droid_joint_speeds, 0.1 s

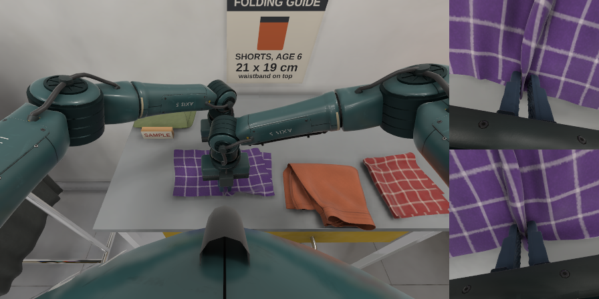R joints 84 11 -113 91 -98 67 -101, 411 -2 794, 2 0 -100, 7 -100 0, 11. L joints 80 3 -108 56 -88 69 59, 536 9 794, 1 -1 -100, -7 100 -1, 11. Torso joints 390. Base. Head 0 50. Camera 105 0 1314, 65 0 -76, 0 -100 0

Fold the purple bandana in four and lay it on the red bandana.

[0.00, 0.00, 0.00, 0.00, 0.00, 0.00, 0.00, 0.91, 0.00, 0.01, 0.00, -0.02, 0.00, -0.01, -0.02, 0.92, 0.000, 0.000, 0.000, 0.00, 0.00, 0.00]
